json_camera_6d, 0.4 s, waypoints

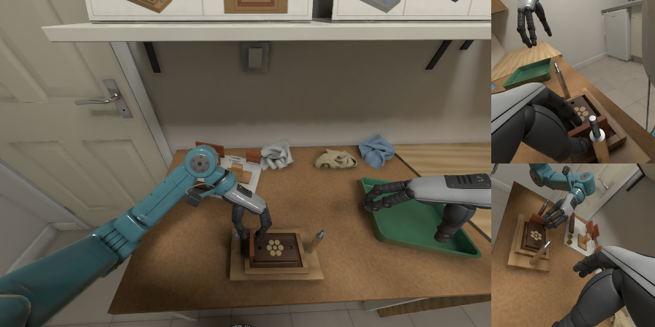R 316 113 328, 0 73 68, -81 -40 42, 96, tips 15 -12 123, 21 106 124, 4 106 125. L 15 180 413, 4 95 31, -100 3 4, 19, tips 15 -29 125, 21 -64 126, 4 -64 126. Base. Head 11 43. Camera 499, 0 -73 -68
{"right": {"position": [0.316, 0.113, 0.328], "rotation": [-0.581, 0.555, -0.596, -0.814, -0.397, 0.423], "gripper": 0.096, "thumb": [0.015, -0.012, 0.123], "index": [0.021, 0.106, 0.124], "middle": [0.004, 0.106, 0.125]}, "left": {"position": [0.015, 0.180, 0.413], "rotation": [-0.028, 0.311, -0.950, -0.999, 0.031, 0.039], "gripper": 0.019, "thumb": [0.015, -0.029, 0.125], "index": [0.021, -0.064, 0.126], "middle": [0.004, -0.064, 0.126]}, "base": [0.000, 0.000, 0.000], "head": [0.184, 0.753]}

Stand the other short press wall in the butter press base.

{"right": {"position": [0.316, 0.113, 0.328], "rotation": [-0.581, 0.555, -0.596, -0.814, -0.397, 0.423], "gripper": 0.096, "thumb": [0.015, -0.012, 0.123], "index": [0.021, 0.106, 0.124], "middle": [0.004, 0.106, 0.125]}, "left": {"position": [0.014, 0.118, 0.429], "rotation": [-0.028, 0.311, -0.950, -0.999, 0.031, 0.040], "gripper": 0.019, "thumb": [0.015, -0.029, 0.124], "index": [0.021, -0.064, 0.126], "middle": [0.004, -0.064, 0.126]}, "base": [0.000, 0.000, 0.000], "head": [0.184, 0.753]}
